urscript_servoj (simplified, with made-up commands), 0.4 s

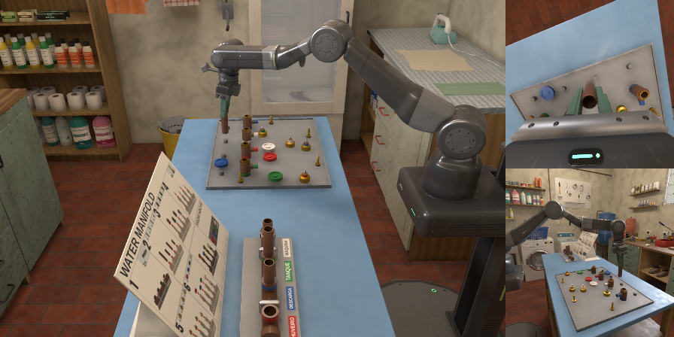R joints 24 67 28 2 75 -10, 739 -372 141, 16 -4 -99, -24 -97 0, 24. Torso joints 496. Base. Camera 602 1077 791, 2 -85 -52, -100 -1 -3
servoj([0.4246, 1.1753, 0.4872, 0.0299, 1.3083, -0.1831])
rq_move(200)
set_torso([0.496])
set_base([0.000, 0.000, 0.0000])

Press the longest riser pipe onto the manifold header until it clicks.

servoj([0.3065, 1.0019, 0.7938, 0.0148, 1.1739, -0.0920])
rq_move(255)
set_base([0.000, 0.000, -0.0004])
